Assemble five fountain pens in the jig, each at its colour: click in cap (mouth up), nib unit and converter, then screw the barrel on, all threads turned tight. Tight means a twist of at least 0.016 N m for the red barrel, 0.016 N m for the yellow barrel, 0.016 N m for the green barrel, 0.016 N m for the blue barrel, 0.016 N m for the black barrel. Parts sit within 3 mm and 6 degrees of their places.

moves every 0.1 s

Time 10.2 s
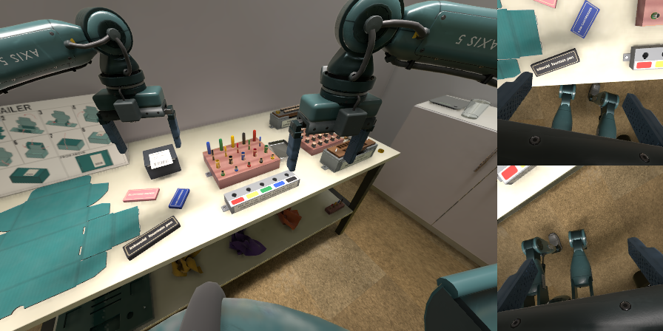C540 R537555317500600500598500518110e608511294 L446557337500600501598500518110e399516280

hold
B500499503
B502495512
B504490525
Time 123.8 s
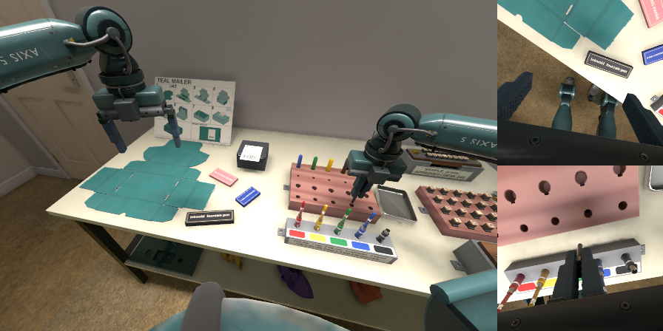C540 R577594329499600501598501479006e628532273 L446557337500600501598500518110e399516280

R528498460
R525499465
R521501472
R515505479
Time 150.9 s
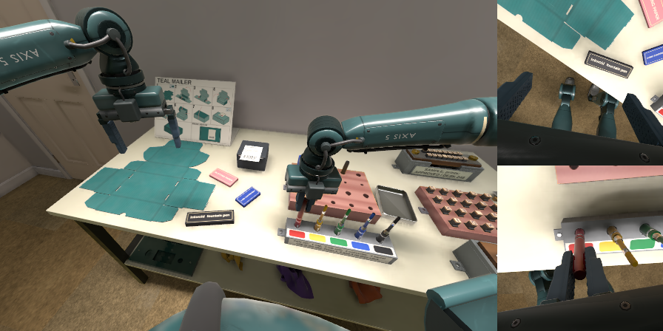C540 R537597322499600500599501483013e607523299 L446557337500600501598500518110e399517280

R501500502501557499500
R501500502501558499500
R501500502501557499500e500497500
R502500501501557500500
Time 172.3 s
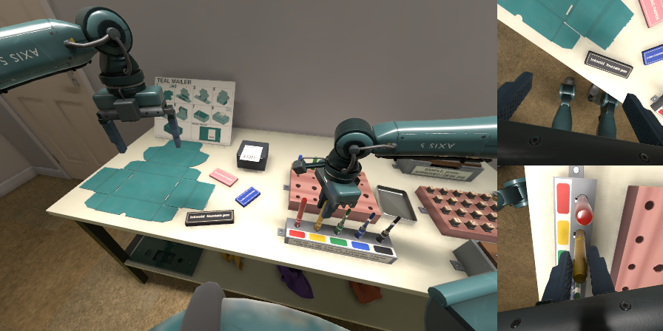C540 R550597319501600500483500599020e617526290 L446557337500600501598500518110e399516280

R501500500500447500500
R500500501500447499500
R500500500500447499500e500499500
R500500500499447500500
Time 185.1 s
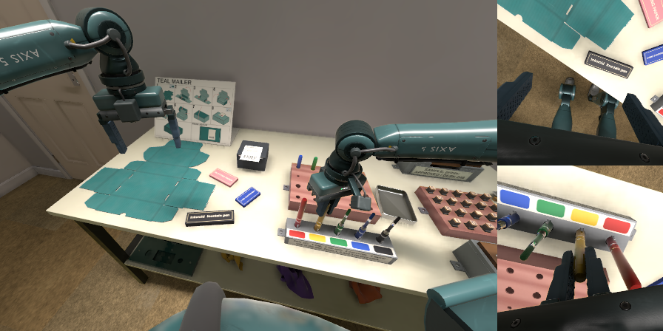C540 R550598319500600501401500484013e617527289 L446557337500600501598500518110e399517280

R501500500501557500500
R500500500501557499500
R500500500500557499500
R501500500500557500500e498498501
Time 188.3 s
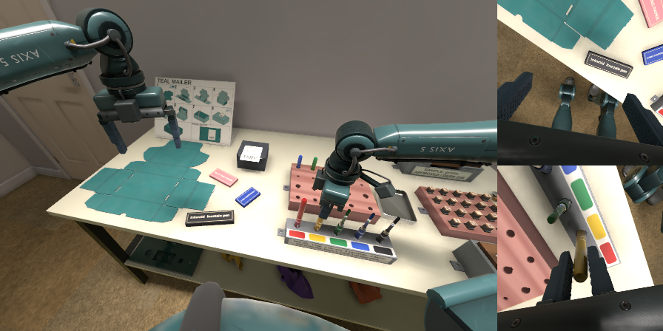C540 R550598319500600501467501406019e618527289 L446557337500600501598500518110e399517280

R500500500500443499500
R500500500499443499500
R500500500499443500500e500500500
R500500500499443500500
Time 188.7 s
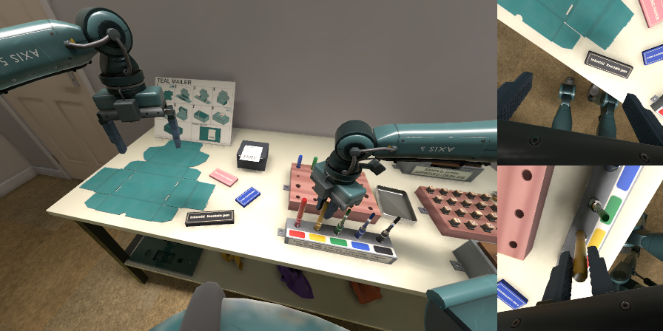C540 R550598319500600500548500412019e617527289 L446557337500600501598500518110e399517280

R500500500500444500500
R500500500500444500500e499499500
R500500500499443500500
R500500500499443499500
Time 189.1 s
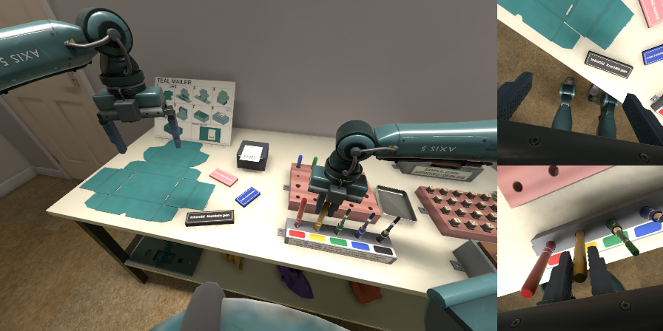C540 R550598319500600500597500476019e617527289 L446557337500600501598500518110e399517280

R500500500500443499500e499500501
R500500500500443500500
R500500500499443500500
R501500500499444500500e498500501
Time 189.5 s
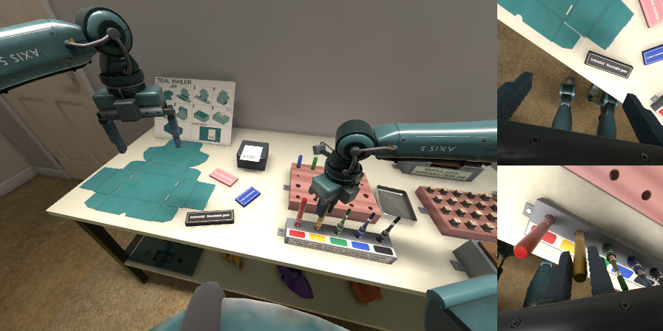C540 R550598319500600500583500556019e617527289 L446557337500600501598500518110e399517280

R500500500499456500500
R500500500500478500500
hold
hold
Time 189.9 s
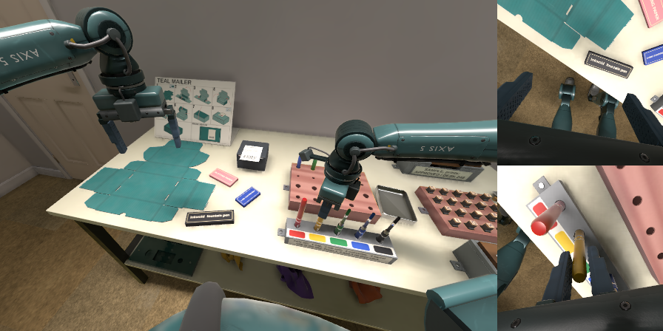C540 R550598319500600500554500584019e617527289 L446557337500600501598500518110e399517280

R500500500500500500480
hold
hold
R500500500
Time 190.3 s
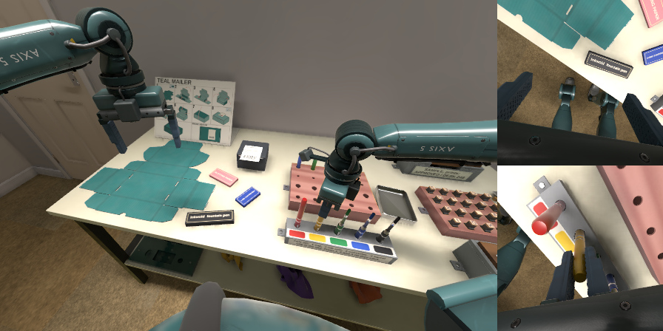C540 R550598319500600500554500584014e617527289 L446557337500600501598500518110e399517280

R500500500500512500500
R500500500501534500500
R500500500501550500500e499498500
R500500500500556500500
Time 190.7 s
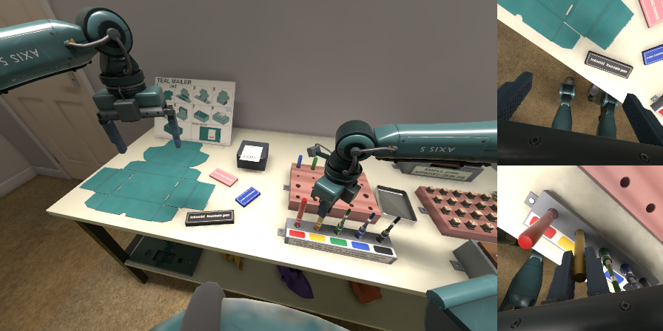C540 R550598319500600500584500555013e617527289 L446557337500600501598500518110e399517280

R500500501500556500500
R500500501501556500500e500499500
R500500500501556500500
R500500500501556500500
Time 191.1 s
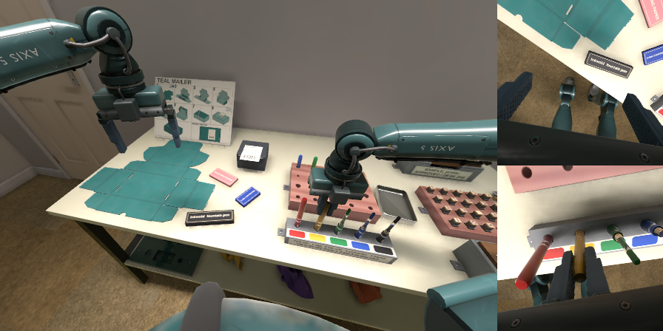C540 R550598319500600500597500475013e617527289 L446557337500600501598500518110e399516280

R501500501501556500500e501499499
R501500501501556500500
R500500501501556500500
R500500501501556499500e498498502
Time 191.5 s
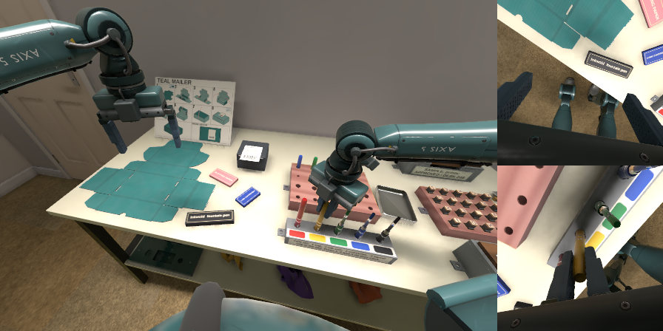C540 R550598319499600500548500412013e618527289 L446557337500600501598500518110e399517280

R501500501501556499500
R501500500501557500500
R501500500501557500500e499500500
R500500500501557500500
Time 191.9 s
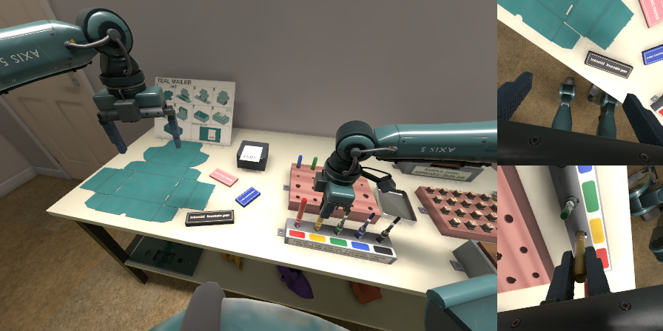C540 R550598319500600500468500405014e617527289 L446557337500600501598500518110e399517280

R500500501501544500500
R500500501501523500500
hold
hold
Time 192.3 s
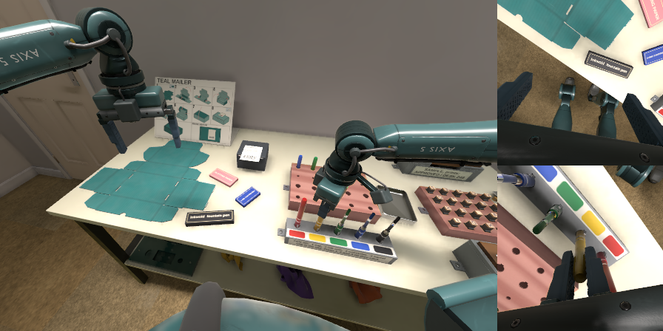C540 R550598319500600500434500425014e617527289 L446557337500600501598500518110e399517280

R500500501501501500514
hold
hold
hold
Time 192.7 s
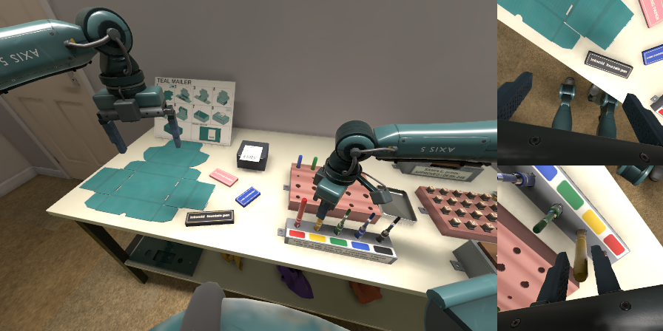C540 R550598319500600501433501426028e617527289 L446557337500600501598500518110e399517280

R500499499500498500500
R500492499500492500500
R500483500500486500500
R500474500499482500500e501489496
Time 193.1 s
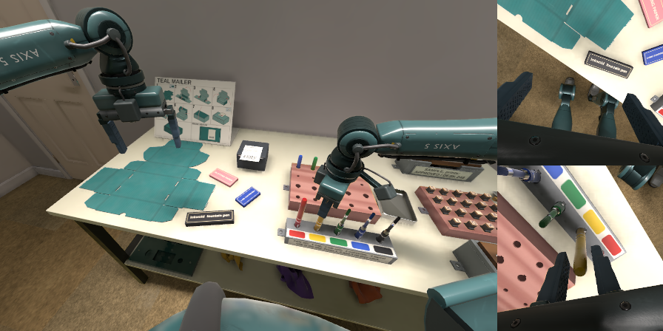C540 R550594319500600501442501419028e618526288 L446557337500600501598500518110e399517280

R500472502499481500500
R502481510500481499500
R504494520500482500500
R506501529500482500500
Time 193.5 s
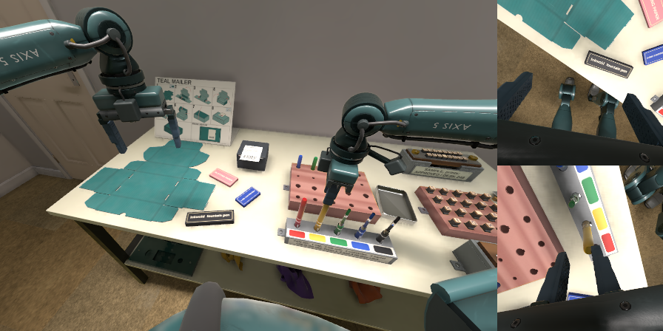C540 R551587324500600501466501406028e617523288 L446557337500600501598500518110e399517280

R507503533500482500500
R508504534500481500500
R508505534500481500500
R508505534500482500500
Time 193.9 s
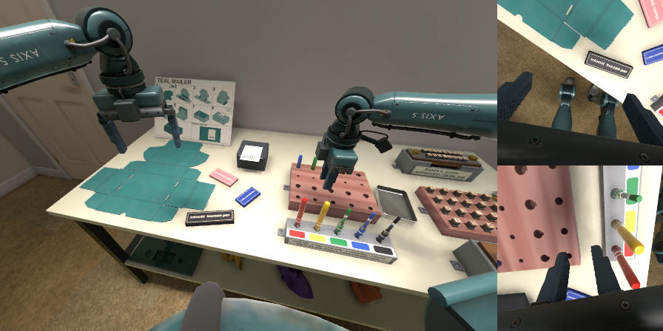C540 R554588338500600501493501400028e614524293 L446557337500600501598500518110e399517280

R507505534500482500500e487498513
R507505534500481500500
R507505534501481500500
R507506533501481500500
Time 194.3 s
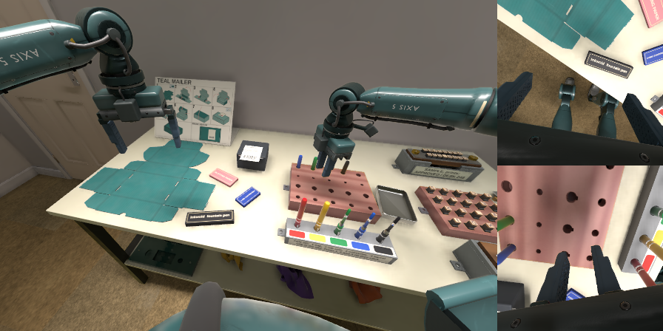C540 R557590353500600500520500402028e608524298 L446557337500600501598500518110e399517280

R507506533500481500500
R507507533500482499500
R507507533501482500500
R507507532501481500500
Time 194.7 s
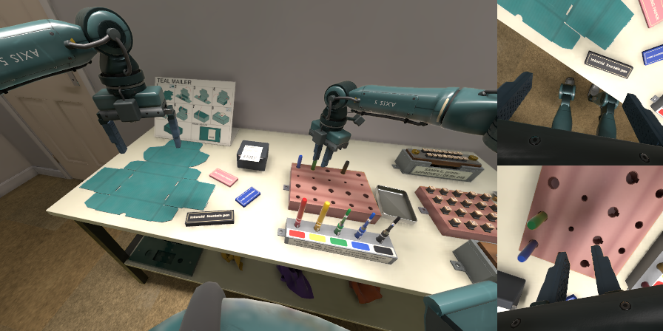C540 R560593367500600500546500411028e601527305 L446557337500600501598500518110e399517280

R507508530500481500500
R506509527500481500500
R505508523501482500500
R504508517501482500500
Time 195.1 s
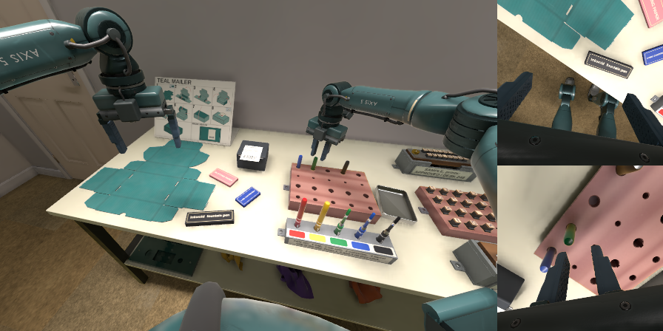C540 R563597379500600500568500427028e593531310 L446557337500600501598500518110e399517280

R502510512500482500500
R501518507500489499500
R500525503
R501526500
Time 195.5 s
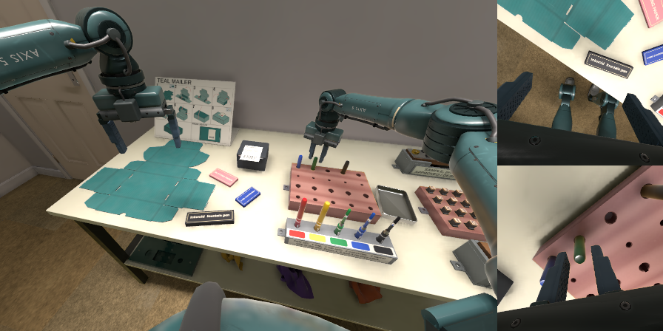C540 R563604382500600500579500439028e588535313 L446557337500600501598500518110e399517280

R500520500
R500512500
R500505500
R500501500
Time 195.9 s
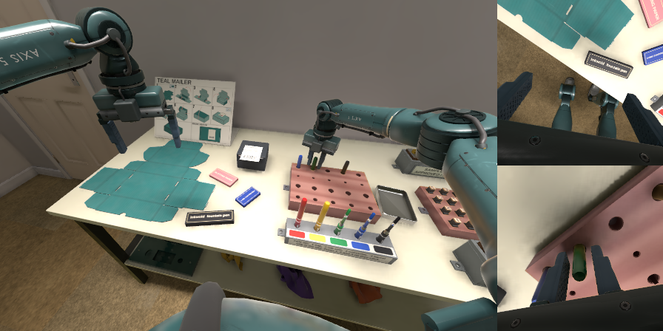C540 R563610382500600500579500439028e588538313 L446557337500600501598500518110e399517280

hold
hold
R500500500500499500472
hold
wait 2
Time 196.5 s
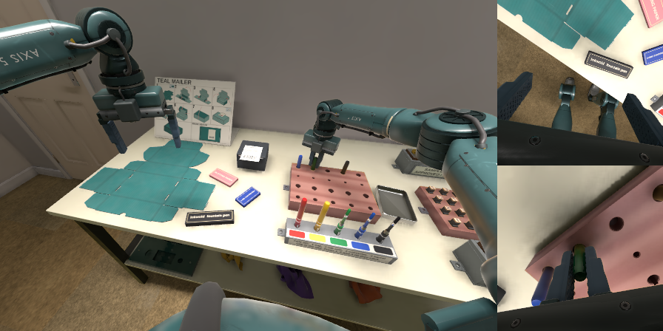C540 R563610382500600500580500440014e588538313 L446557337500600501598500518110e399517280

hold
hold
R500496500
R500489500
R500481500
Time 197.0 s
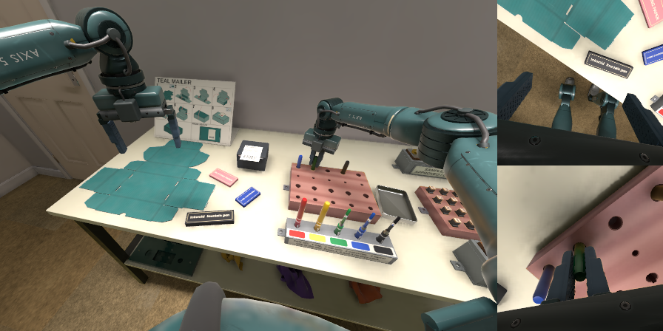C540 R563608382500600500580500440013e588537313 L446557337500600501598500518110e399517280

R500476500
R500476491500499500500e512483493
R500478475500495500500e527479484
R501479461500492501500e537482478
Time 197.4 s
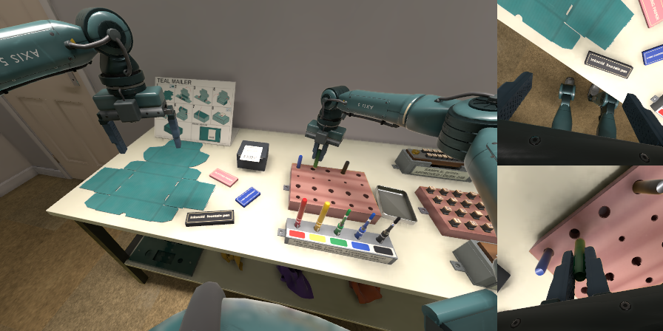C540 R563598378501600501582500442013e594531309 L446557337500600501598500518110e399517280

R500479453499492501500
R500480450499492500500
R500481449499492500500
R500481449500491500500
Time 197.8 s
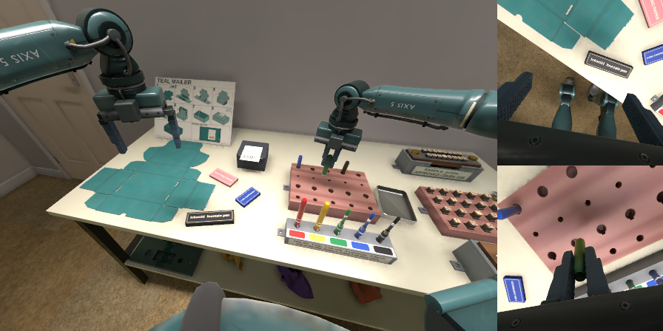C540 R564590357500600501588501452013e610526297 L446557337500600501598500518110e399517280

R500481449499491500500
R500482448499492500500
R500483448499492500500
R500485450499491500500
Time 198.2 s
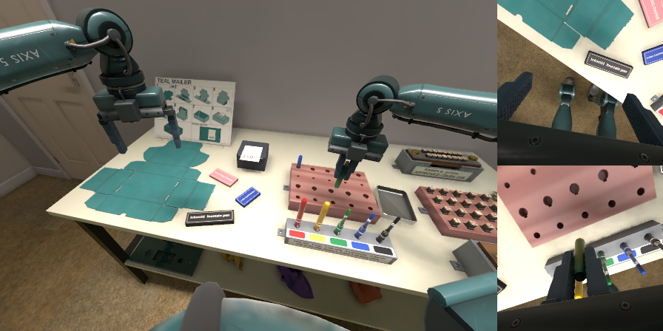C540 R563582335500600501593501464013e621527285 L446557337500600501598500518110e399517280

R501488455499491500500
R501493463499492500500
R500498472499492500500
R500501482500493500500
